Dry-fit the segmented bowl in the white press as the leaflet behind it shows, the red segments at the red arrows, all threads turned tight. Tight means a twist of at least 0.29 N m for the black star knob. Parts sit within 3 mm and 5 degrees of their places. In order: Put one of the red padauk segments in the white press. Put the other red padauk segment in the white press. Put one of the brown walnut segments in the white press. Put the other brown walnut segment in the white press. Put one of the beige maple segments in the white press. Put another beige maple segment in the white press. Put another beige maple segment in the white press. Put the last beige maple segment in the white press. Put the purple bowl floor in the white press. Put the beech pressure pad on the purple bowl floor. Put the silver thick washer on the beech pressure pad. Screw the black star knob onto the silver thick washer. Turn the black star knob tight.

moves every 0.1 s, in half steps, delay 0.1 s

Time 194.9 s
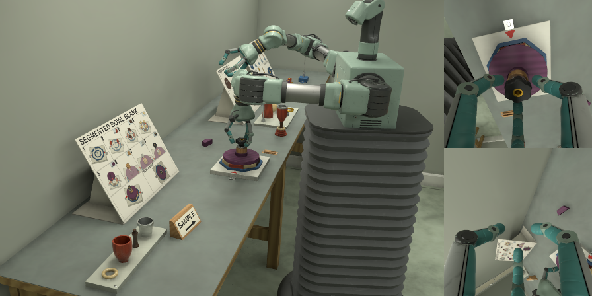C522 R507611751418557495553572456052t500466646i529517646m470517646e606595799 L521667685500600500402500480053t500534647i530483647m470483647e527599615

L503498497500426500500t500495500i496502500m505503500
L502498499500460500500t500495500i496502500m505503500
Lt500500501i496502500m500501500
Lt500499500i499500500m502502499
Lt500494497i492504497m509506496
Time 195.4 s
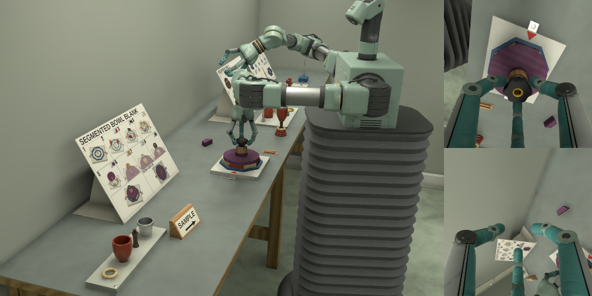C522 R506611751418557495554572456052t500466646i529517646m470517646e606595799 L521668686500600500414500449042t500528646i525485646m475485646e527601615

Lt500487495i485508494m516510493
Lt500484494i480511491m521513490
hold
L503496497502504501500t500482493i478513489m523514489
L503496497502526501500t500476489i471517483m531518482
L503496497500554500500t500475488i470518482m532518481
L503496497499592502500
L502496499499618502500
